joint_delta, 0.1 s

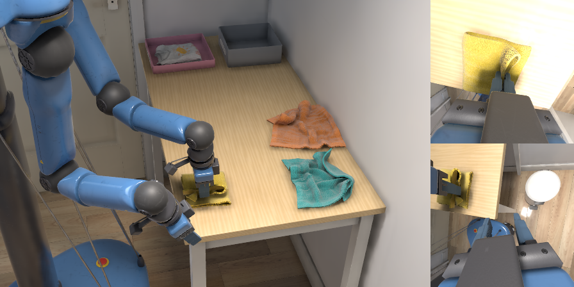R joints 47 -14 125 33 -106 -51, 348 -334 80, 41 32 -85, 30 -93 -21, 50. L joints -50 26 73 -8 -103 46, 421 -142 32, 6 15 -99, -3 -99 -15, 7. Torso joints 667. Base. Camera 211 -1325 1093, 16 79 -60, 98 -20 0

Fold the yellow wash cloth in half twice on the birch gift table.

L511472567506487488499 B500500500
